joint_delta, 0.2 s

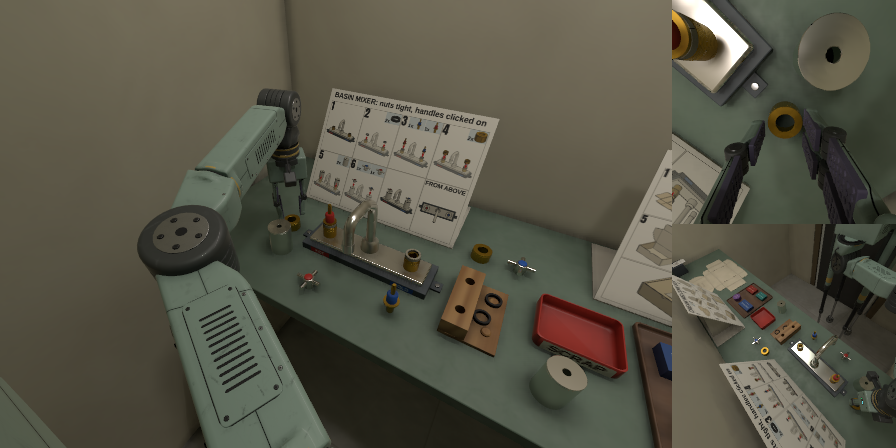R joints -72 98 86 56 86 98 151, 703 459 59, 0 0 -100, -70 71 0, 39. Torso joints 583. Base. Head 31 40. Camera 229 44 523, 66 40 -64, 52 -86 0

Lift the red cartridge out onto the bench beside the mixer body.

R495525485527483524473498 B500500500
